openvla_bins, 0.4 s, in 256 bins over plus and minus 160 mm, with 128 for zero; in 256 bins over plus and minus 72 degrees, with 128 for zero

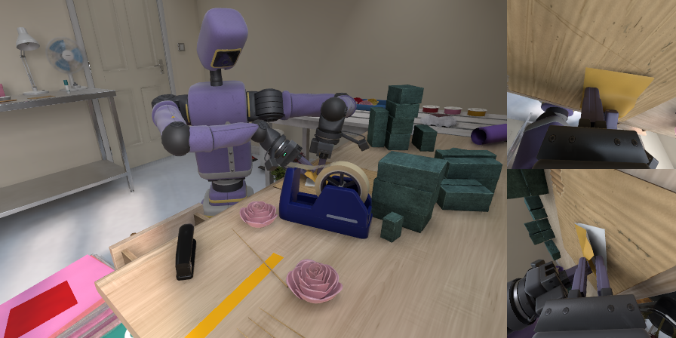R 155 5 792, 78 63 -1, -55 69 48, 13. L 193 6 815, -11 91 40, -31 35 -88, 0. Camera 498, -5 -92 -38

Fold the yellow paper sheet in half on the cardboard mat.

128 128 128 128 128 128 47 127 120 125 129 127 131 0
